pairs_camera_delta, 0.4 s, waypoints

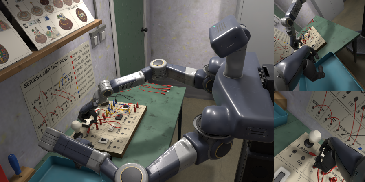R -262 176 1290, 4 89 45, -98 -4 17, 9, tips 18 29 106, 18 64 108, 7 43 74, -10 40 66, -22 39 60. L -208 286 954, 5 87 50, -39 48 -79, 15, tips 17 -26 106, 18 -67 108, 7 -44 74, -10 -40 66, -21 -39 60. Base. Camera 874, -5 -87 -50

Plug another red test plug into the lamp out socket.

R: position x=-2 y=+45 z=+25 rotation rx=+2.0 ry=+0.5 rz=+0.0 thumb thumb_x=+0 thumb_y=+0 thumb_z=+1 index index_x=+0 index_y=+0 index_z=+0 middle middle_x=+0 middle_y=+0 middle_z=+0 ring ring_x=+0 ring_y=+0 ring_z=+0 little little_x=+0 little_y=+0 little_z=+0 | L: position x=+0 y=+0 z=+0 grip=+1 thumb thumb_x=-1 thumb_y=+0 thumb_z=+0 index index_x=+0 index_y=+0 index_z=+0 middle middle_x=+0 middle_y=+0 middle_z=-1 ring ring_x=+0 ring_y=+0 ring_z=-1 little little_x=+0 little_y=+0 little_z=+0 | base forward=+0 left=+0 turn_left=+0.0
